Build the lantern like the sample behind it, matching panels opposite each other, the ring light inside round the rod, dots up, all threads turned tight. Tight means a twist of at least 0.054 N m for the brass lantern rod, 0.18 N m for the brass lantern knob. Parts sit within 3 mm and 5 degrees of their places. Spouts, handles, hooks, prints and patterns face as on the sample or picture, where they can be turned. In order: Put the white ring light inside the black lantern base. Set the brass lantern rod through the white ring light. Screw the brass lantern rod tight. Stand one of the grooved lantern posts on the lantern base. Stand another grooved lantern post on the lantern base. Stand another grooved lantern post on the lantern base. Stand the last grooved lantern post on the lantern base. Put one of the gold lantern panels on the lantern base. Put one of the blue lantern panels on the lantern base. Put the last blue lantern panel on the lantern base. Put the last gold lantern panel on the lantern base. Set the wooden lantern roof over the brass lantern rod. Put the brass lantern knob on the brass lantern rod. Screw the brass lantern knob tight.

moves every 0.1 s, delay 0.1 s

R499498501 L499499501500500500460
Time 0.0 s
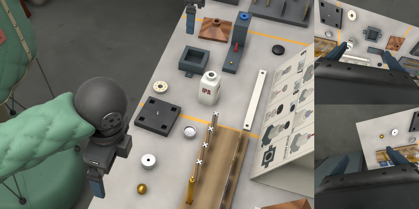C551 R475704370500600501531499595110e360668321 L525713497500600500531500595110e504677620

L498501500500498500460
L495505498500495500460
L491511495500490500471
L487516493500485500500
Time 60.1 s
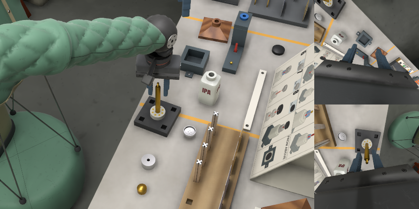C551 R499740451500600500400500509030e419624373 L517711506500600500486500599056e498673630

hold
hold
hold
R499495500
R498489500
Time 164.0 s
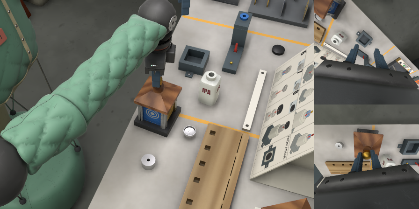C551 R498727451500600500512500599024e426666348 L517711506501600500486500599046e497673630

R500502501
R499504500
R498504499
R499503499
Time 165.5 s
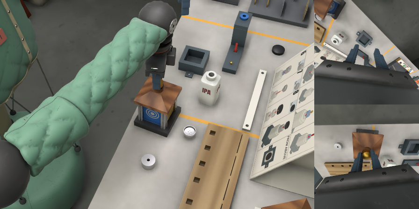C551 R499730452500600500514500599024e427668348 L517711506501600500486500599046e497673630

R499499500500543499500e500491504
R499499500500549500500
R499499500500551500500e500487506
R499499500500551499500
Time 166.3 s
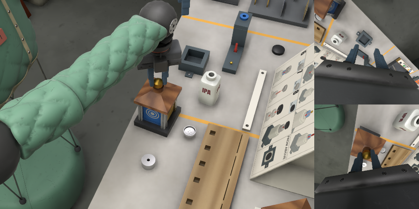C551 R499730452500600500600500508024e424656352 L517711507501600500486500599046e498673630

R499499499500552499500e499485508
R499499499500551500500
R498499499500551499500e499483510
R498499499500551499500
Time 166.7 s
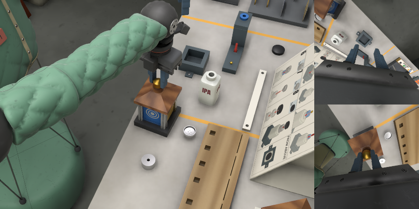C551 R499730452500600500577500436024e423648355 L517711507501600500486500599046e497673630

R498499499500550500500e499483513
R498499499500552500500
R498499499500552500500e500481515
R498500499500551500500
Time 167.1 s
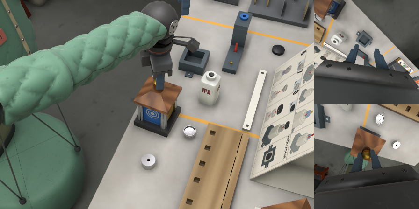C551 R500730452500600500509500400024e420639360 L517711507501600500486500599046e497673630

R497500500500551500500e500480517
R497500500500550500500
R497500500500551500500
R497500500500552500500e499478523
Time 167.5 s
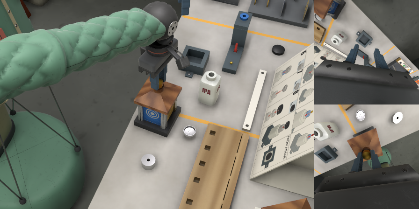C551 R499730451500600500429500429024e416626368 L517711506501600500486500599046e498673630

R497500500500552500500
R497500500500551500500
R497500500500548500500e500479528
R498500500500529500500
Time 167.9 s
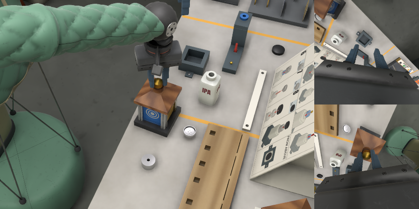C551 R499730451500600500400500500024e413615379 L517711507501600500486500599046e498673630

R498500500500510500500
hold
hold
R499499499500500500500
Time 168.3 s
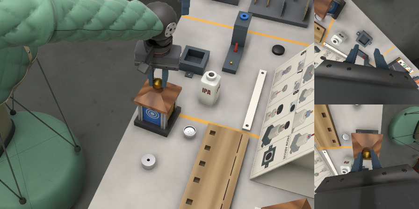C551 R499730451500600500401500517024e412613381 L517711506501600500486500599046e498673630

hold
hold
hold
R498499500500495500511e509510494
R498500501500489500500e512520484
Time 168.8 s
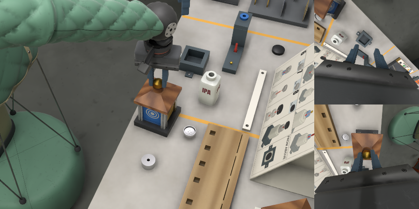C551 R499730451500600500401500517024e413614380 L517711507501600500486501599046e498673630

R498500500500475500500e514531474
R499499499500462500500
R499499499500454500500
R499498501500451500500
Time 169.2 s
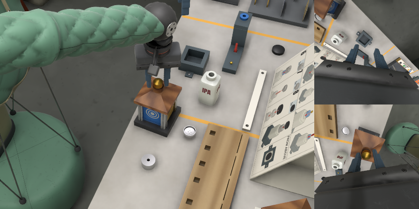C551 R499730451500600500404500473035e416625369 L517711506501600500486500599046e498673630

R498499501500449500500
R499499500500447500500e512528483
R499499499500449500500
R499498500500448500500
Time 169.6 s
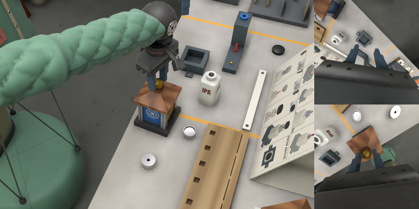C551 R499730452500600500451500413035e419636361 L517711507501600500486501599046e498673630

R498499500500448500500e511526488
R499499500500448500500
R499499499500448500500e510524491
R499499499500448500500
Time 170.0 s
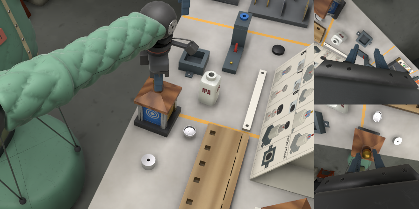C551 R499730452500600500527500404035e422646356 L517711506501600500486500599046e498673630

R499499500500449500500e509523492
R498499500500447501500
R498498499500448500500e509522494
R499499499500448500500
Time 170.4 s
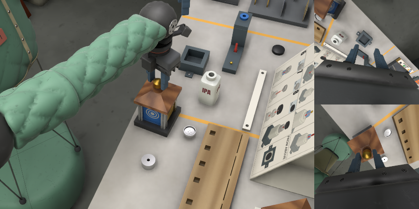C551 R499730452500600500582500443035e423652353 L517711506501600500486500599046e497673630

R499499500500448500500e509521496
R499499500500449500500
R499498499500449500500e507519496
R499499499500449501500
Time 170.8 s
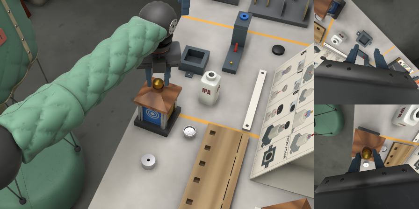C551 R499730452500600500596500527035e426662350 L517711507501600500486500599046e497673630

R499499500500448500500e508518498
R499499500500447500500
R498498499499448500500e507518498
R498499500500448500500
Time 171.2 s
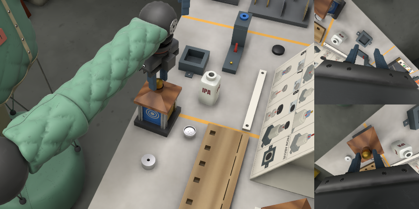C551 R499730452500600500549500587035e427668348 L517711507501600500486500599046e497673630

R499499500500448500500e507516499
R499499499500448500500
R499498500500448500500e506515499
R498500500499449500500
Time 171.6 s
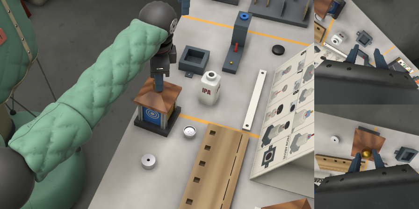C551 R499730452500600500472500596035e429674347 L517711506501600500486500599046e497673630

R499498500499464500500
R499499499500485500500
R499499499500497500500
hold
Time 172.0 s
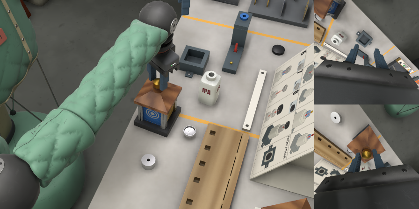C551 R499730452500600500435500576035e430677346 L517711506501600500486500599046e497673630

R498498500500501500465
R499498500500503500500
R499499500500507500500
R499499500501522500500e500495502
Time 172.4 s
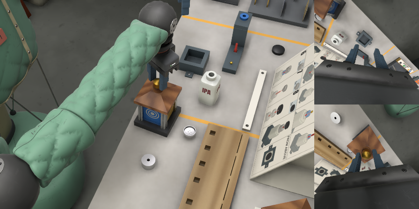C551 R499730452500600500437500578025e430677347 L517711506501600500486500599046e497673630

R498499500501539499500
R498499500500549499500
R498499500500552500500e500491503
R498499500500552500500
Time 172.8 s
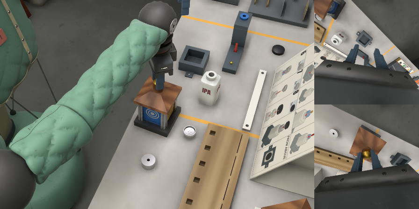C551 R499730452500600500492500600024e428671347 L517711506501600500486500599046e497673630

R498499500500553500500e500489504
R498499500501551500500
R498499500501552500500e499488505
R498499500500551500500
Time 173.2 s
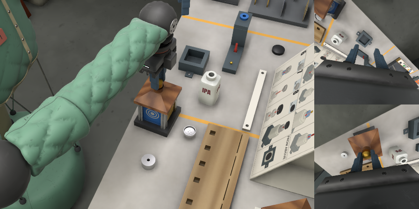C551 R499730452500600500558500582024e427667348 L517711506501600500486500599046e497673630

R498499500500551500500e500488505
R498500500501553499500
R498500500501553499500e499488506
R498500500501553500500
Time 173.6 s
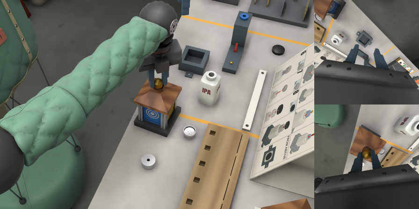C551 R499730452500600500598500518024e425660350 L517711506501600500486500599046e497673630

R498500500500551500500e500487507
R498500500500552500500
R498500500500552499500e499485509
R498500500500551499500
